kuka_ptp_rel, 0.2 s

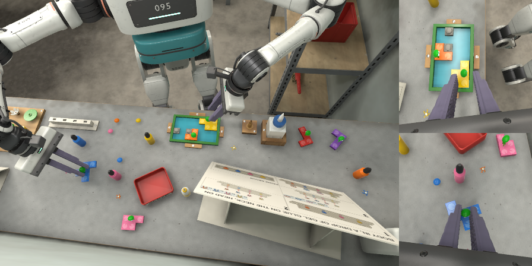R joints 95 68 -90 86 -72 76 -42, 529 -353 870, 21 36 -91, 86 -51 0, 16. L joints 95 45 -89 107 -70 75 -37, 421 94 872, -8 -39 -92, -99 13 3, 30. Torso joints 247. Base. Camera 806 25 1601, -40 1 -92, 18 98 -6

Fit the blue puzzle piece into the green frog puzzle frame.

R: PTP_REL {A1 5.02, A2 -1.00, A3 -1.43, A4 5.46, A5 -3.05, A6 0.18, A7 14.95}
R: GRIP(0.0)
L: PTP_REL {A1 4.29, A2 3.74, A3 -1.02, A4 -1.41, A5 4.86, A6 6.05, A7 0.58}
L: GRIP(49.8)
SET_torso({t1 -0.8})
